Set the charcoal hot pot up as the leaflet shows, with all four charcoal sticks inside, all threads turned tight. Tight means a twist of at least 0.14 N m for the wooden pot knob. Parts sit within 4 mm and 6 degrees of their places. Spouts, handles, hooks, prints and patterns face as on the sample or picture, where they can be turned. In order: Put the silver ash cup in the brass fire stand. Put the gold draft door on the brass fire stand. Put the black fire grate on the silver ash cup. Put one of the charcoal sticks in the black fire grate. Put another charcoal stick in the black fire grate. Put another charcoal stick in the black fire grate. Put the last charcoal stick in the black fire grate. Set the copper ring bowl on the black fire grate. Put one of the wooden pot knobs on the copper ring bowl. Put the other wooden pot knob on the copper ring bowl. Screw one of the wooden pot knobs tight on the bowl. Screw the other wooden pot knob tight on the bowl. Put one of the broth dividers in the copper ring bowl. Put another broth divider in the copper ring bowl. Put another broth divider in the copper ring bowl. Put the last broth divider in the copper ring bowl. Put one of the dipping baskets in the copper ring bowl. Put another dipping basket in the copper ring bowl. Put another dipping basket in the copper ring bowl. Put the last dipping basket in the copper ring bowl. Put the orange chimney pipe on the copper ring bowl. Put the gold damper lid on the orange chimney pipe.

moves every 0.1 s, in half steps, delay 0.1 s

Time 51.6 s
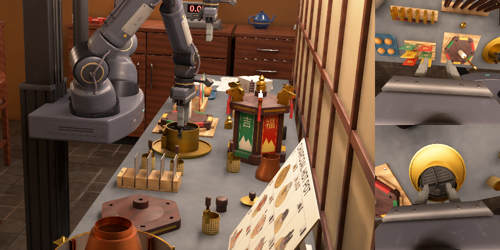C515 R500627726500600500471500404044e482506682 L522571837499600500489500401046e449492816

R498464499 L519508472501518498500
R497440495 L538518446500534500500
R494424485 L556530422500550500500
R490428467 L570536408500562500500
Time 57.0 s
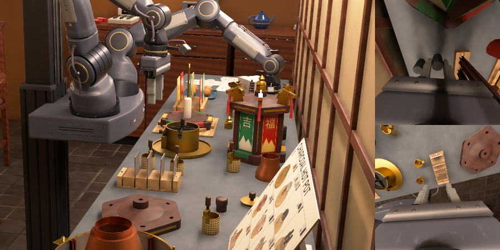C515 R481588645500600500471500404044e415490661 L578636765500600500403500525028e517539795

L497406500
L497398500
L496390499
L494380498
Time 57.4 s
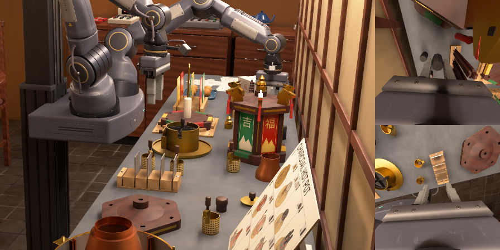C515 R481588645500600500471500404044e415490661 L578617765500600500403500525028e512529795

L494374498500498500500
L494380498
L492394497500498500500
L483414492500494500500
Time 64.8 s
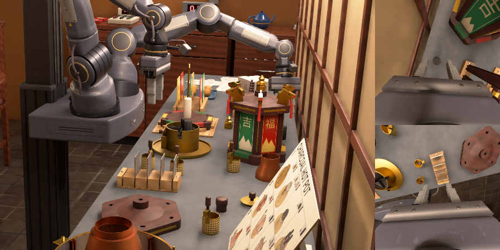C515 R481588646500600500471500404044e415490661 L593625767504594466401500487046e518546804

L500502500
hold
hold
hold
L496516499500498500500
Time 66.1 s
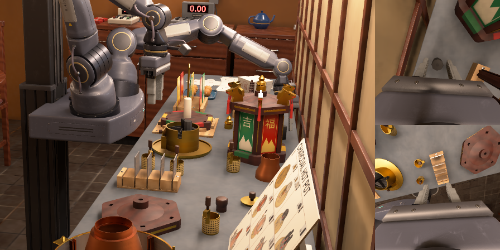C515 R481588645500600500471500404044e415490661 L593642767504594466401499485046e520555804

hold
L497498500500500500479
hold
hold
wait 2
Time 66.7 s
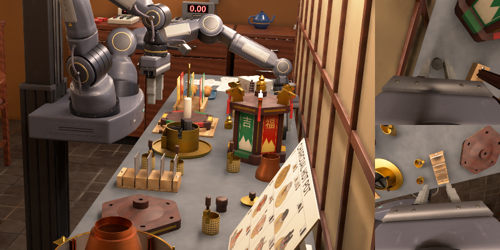C515 R481588645500600500471500404044e415490661 L593642768504594466401499485028e520555804

hold
L498484499
L498460499500500497496
L491430498500498497500
L479408494500496500500
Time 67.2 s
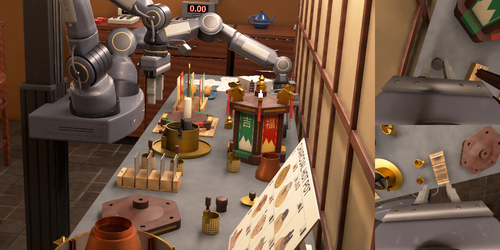C515 R481588645500600500471500404044e415490661 L593639767505594466401500485028e520552804

L464392487499496502500
L451382482499494502500
L440378479500492500500
L438378479502492501500
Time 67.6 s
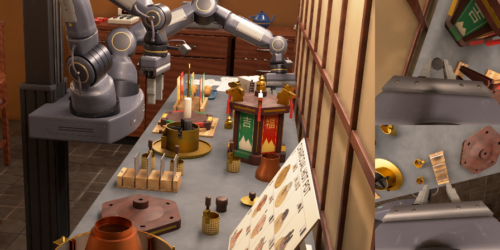C515 R481588645500600500471500404044e415490661 L587618765506594466402500482028e513535807

L440380479500492503500
L440378479499492502500
L435382476500490500500
L426396475500490500500e428436507
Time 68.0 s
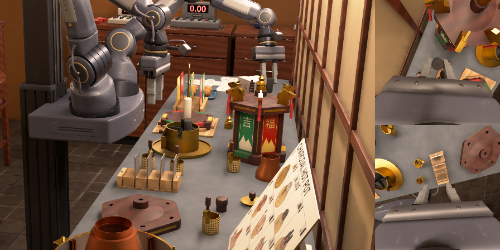C515 R481588645500600500471500404044e415490661 L574593761508594467403500476028e499515808

L412420466499488502500
L396456461499486502500
L382482456500482500500
L375500455500482500500
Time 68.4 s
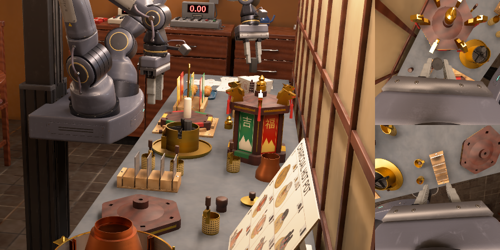C515 R481588645500600500471500404044e415490661 L557577754511594468406500467028e483502809

L379518456499482502500
L379542456499482502500
L387560459500484500500
L393572461500484500500
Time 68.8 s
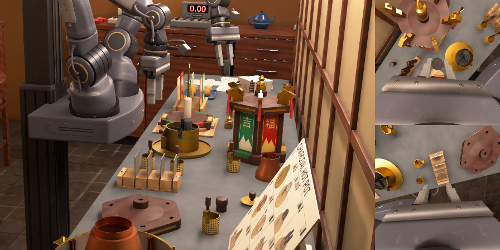C515 R481588645500600500471500404044e415490661 L532581744516594470411500455028e468494809

L394578463499484502500
L394580463499484502500
L400576465500486500500
L411568468500486500500
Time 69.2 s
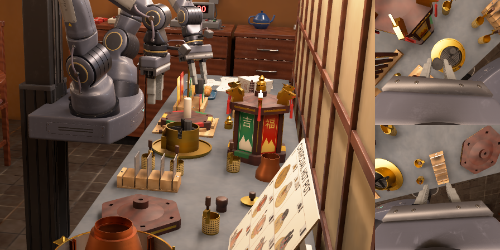C515 R481588645500600500471500404044e415490661 L511596736519594471417500445028e466492804

L430558476499488502500
L456552485
L479536494
L493518499500498500500
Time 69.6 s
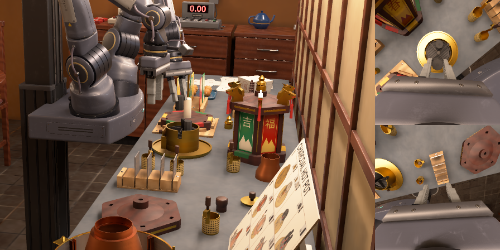C515 R481588645500600500471500404044e415490661 L496609731521594473421500439028e467491789

hold
L499498502
hold
hold
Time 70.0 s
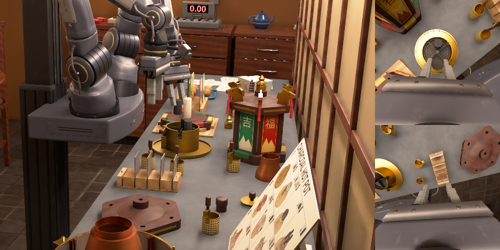C515 R481588645500600500471500404044e415490661 L496612731521594473421500438028e467491786

hold
L499508502502502501500
L500518503500502503500
L500528503
L499536502
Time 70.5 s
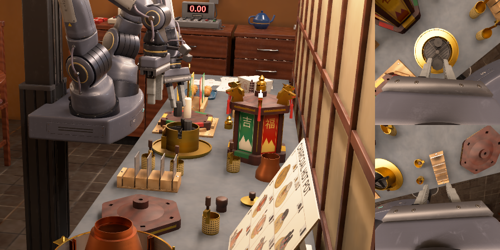C515 R481588645500600500471500404044e415490661 L496614731520594473421499439028e469491784

L497546500
L497552500
L499544502
L499530502e483518421
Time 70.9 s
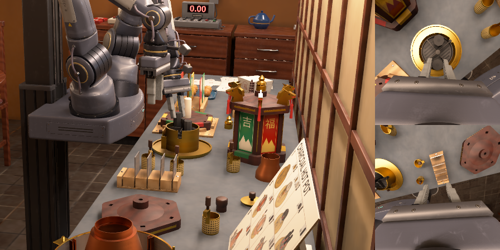C515 R481588645500600500471500404044e415490661 L496624731519594473421499439028e469494767

L499514502
hold
hold
L499500504500500500510
L499500504500500500509
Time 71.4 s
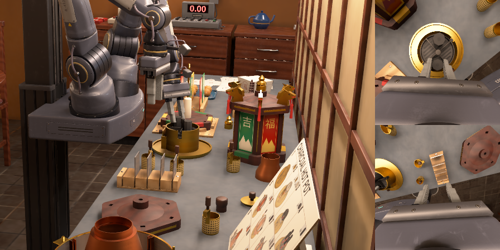C515 R481588645500600500471500404044e415490661 L496627731520594473421499439028e467496757

hold
L499500502
hold
hold
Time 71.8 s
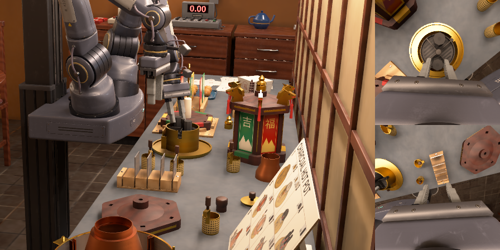C515 R481588645500600500471500404044e415490661 L496627731520594473421499439032e467496757

R502500501 L499496502
R522508497 L497476500
R546518493500502497500 L497454500
R574530490498504496500 L499432507500498500500
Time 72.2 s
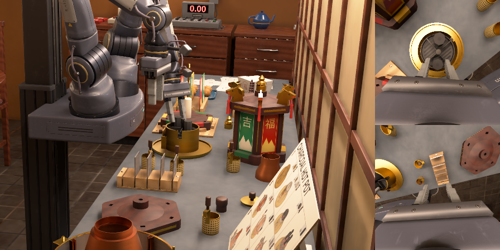C515 R483589645500600500471500404044e417490660 L496625731520594473421499439037e467495760

R592538486498504493500 L502420517
R609544484496504492500 L505422542503496502500
R614546481496506492500 L504436567506494505500
R617548480496506492500 L503442589509490507500
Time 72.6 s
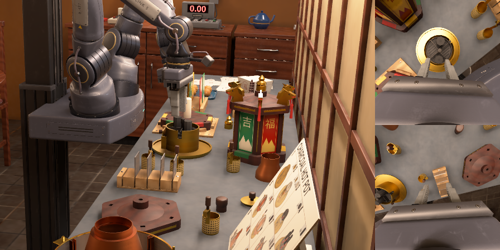C515 R498595642503600499469500405044e435493653 L496612733520594473422499438037e469491793

R621550478497506490500 L503442606511486509500
R620548480496506489500 L504442615510486510500
R619548479495506491500 L504442618510486510500
R619548479496504492500 L505442616510486510500
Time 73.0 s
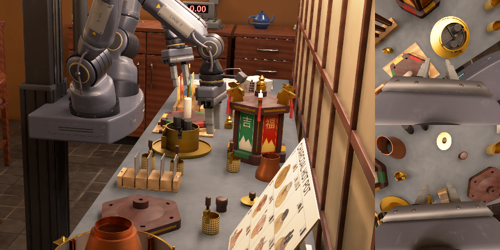C515 R523606638508600497465500406044e458502647 L497600752517597481427500432037e450491812

R624550478497506490500 L506440619510484510500
R621548478496506489500 L506444612510484510500
R616546479495506491500 L506450609510486510500
R604542480496504492500 L506468612510486510500
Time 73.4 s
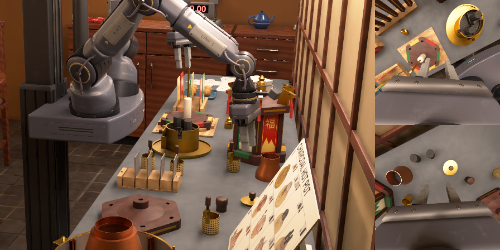C515 R548616634513599495461500408044e478516646 L498588776511599488434499425037e430492817

R589536484498504493500 L506488615510486510500
R563534488 L506508615510486510500
R533532493498502496500 L505522606510486510500
R514522496 L503528586509488507500
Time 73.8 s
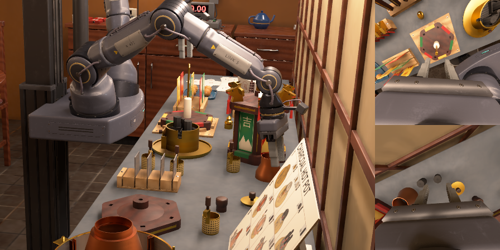C515 R569625630517598492458500409044e491531647 L500582798505600495442499419037e427492815

L501526560506492505500
L500516533
L500506513
hold
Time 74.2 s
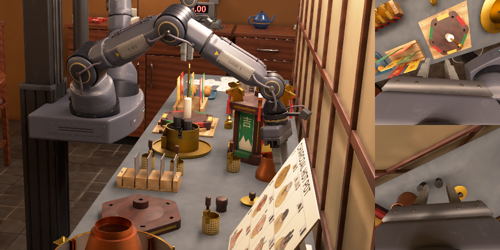C515 R572629630519598491458500409044e493534647 L500588814500600500448499415037e432491814

hold
hold
hold
L498500499
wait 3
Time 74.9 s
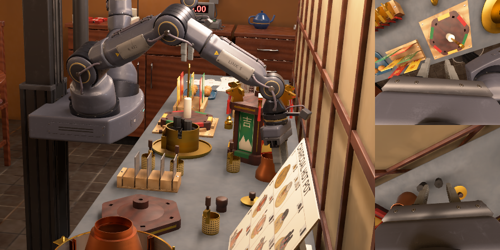C515 R572629630519598491458500409044e493534647 L500588814500600500448500415037e432491814

R498516499500502500500
R498536496e508524493
R498546496500502500500e510532490
R498544496498502499500
R498540499
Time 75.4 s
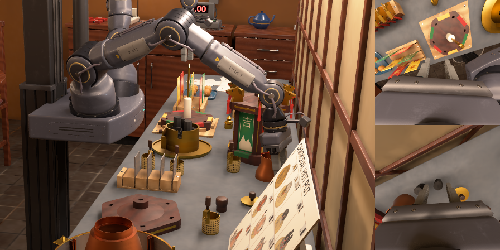C515 R572635629518598491457500410044e494537646 L500588814500600500448500415037e432491814

R497536500
R498522499
hold
hold
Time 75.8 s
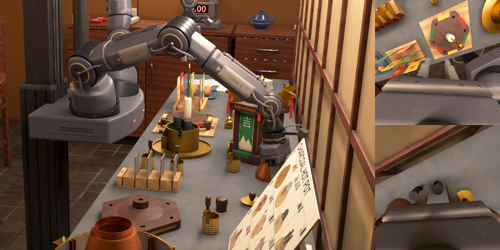C515 R572642629519598491456500410044e496542646 L501588814500600500448500415037e432491814

hold
R499498502500500500481
hold
hold
R497498500
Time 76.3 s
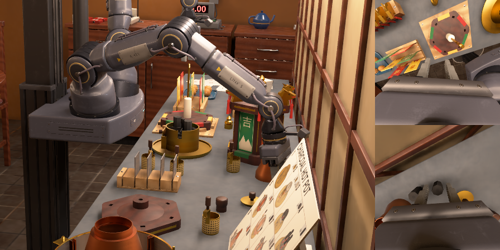C515 R572642629519598490456500410044e496542646 L500588814500600500448500415037e432491814

hold
hold
R497486500
R497462500500500500496
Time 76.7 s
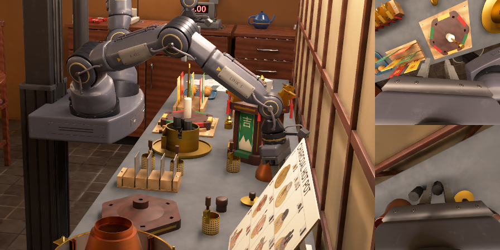C515 R572642629519598490456500410028e496542646 L500588814500600500448500415037e432491814

R493440512500496500500
R481432531500490500500
R465434554500484500500 L499500502
R451442576500478500500
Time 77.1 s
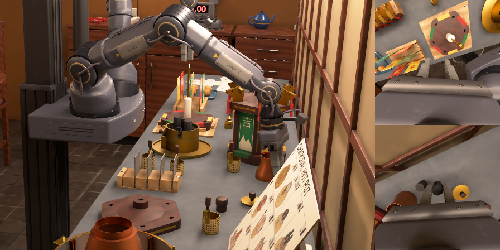C515 R570633631519598491459500409028e493534647 L500588814500600500448500415037e432491814

R441450591502472501500
R434450600502468501500
R434448600500468500500
R433448605500468500500
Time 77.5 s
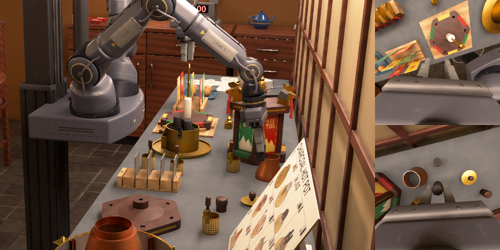C515 R559621649520598495477500403028e484518651 L501588815500600500448500415037e432491814

R431452606502466501500
R429458610502466501500
R429468610502466501500
R428476614500464500500
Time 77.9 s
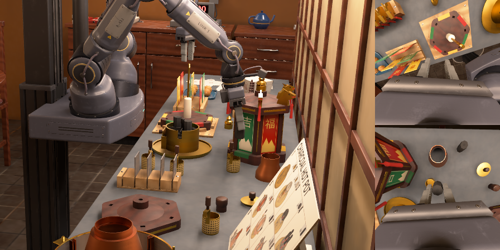C515 R543611673521598501503500400028e473506656 L501588815500600500448500415037e432491814

R427484613500464500500e474476520
R427486613500464500500
R425490611502464501500
R425494614502464501500
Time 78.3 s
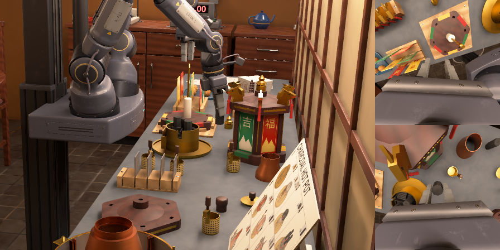C515 R528608697521598505529499404028e467500661 L501588815500600500448500415037e432491814

R427498613500466500500
R428500611500466500500
R432500599500468500500
R444500581502474501500
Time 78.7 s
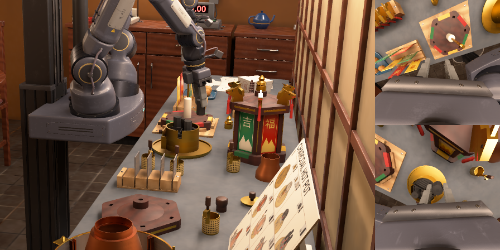C515 R514608720519598510551499414028e466497669 L501588815500600500448500415037e432491814

R460506557502482501500
R476518534502490501500
R486522517500494500500
R493512505
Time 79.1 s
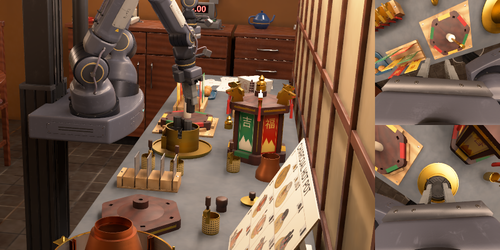C515 R506610731517598513561500421028e468497675 L501588815500600500448500415037e432491814

R497502500
hold
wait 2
R498508499
R498520499
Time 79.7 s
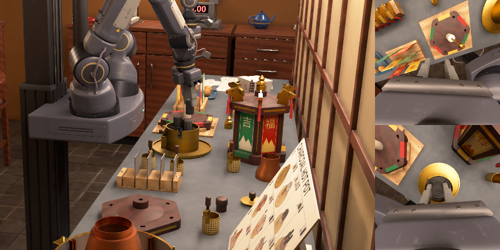C515 R506611731517598513561500421028e469497677 L501588815500600500448500415037e432491814

R498528499
R498534499
R498544499
R497554498
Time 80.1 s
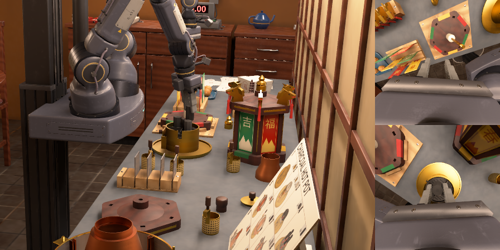C515 R506618731517598513561500421028e472499680 L501588815500600500448500415037e432491814

R497548498
R498534499
R498518499
hold
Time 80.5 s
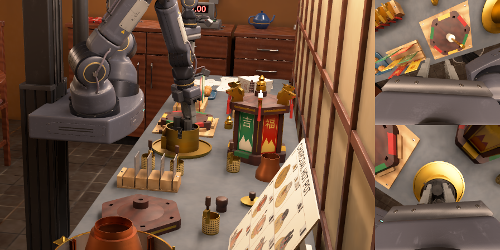C515 R506627731517598513561500421028e478502687 L501588815500600500448500415037e432491814

hold
R498500499500500500518
hold
hold
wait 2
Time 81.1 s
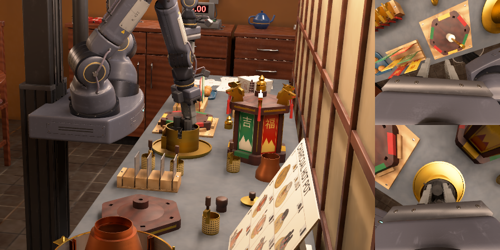C515 R506627731517598513561500421033e478502688 L501588815500600500448500415037e432491814

hold
R497494498
R497476498
R498452496
